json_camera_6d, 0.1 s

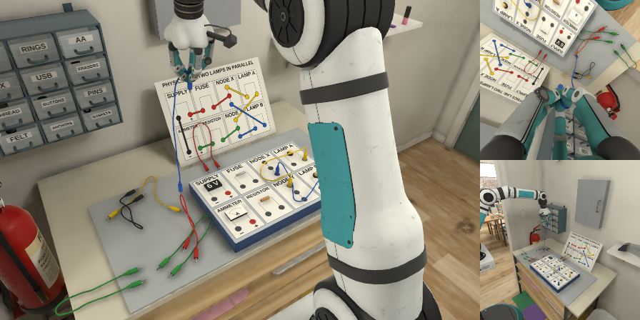R -117 -201 829, -9 66 74, -98 8 -18, 2, tips 0 -7 147, 7 -1 146, 5 8 146, -6 9 147, -8 -2 146. Base. Camera 811, 1 -77 -63
{"arm": {"position": [-0.117, -0.201, 0.829], "rotation": [0.177, 0.744, -0.645, -0.981, 0.076, -0.181], "gripper": 0.002, "thumb": [0.000, -0.007, 0.147], "index": [0.007, -0.001, 0.146], "middle": [0.005, 0.008, 0.146], "ring": [-0.006, 0.009, 0.147], "little": [-0.008, -0.002, 0.146]}, "base": [0.000, 0.000, 0.000]}

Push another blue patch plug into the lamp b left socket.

{"arm": {"position": [-0.078, -0.213, 0.820], "rotation": [0.151, 0.746, -0.649, -0.985, 0.060, -0.161], "gripper": 0.000, "thumb": [0.000, 0.003, 0.141], "index": [-0.003, 0.000, 0.140], "middle": [-0.002, -0.002, 0.139], "ring": [0.000, -0.004, 0.139], "little": [0.006, 0.000, 0.137]}, "base": [0.000, 0.000, 0.000]}
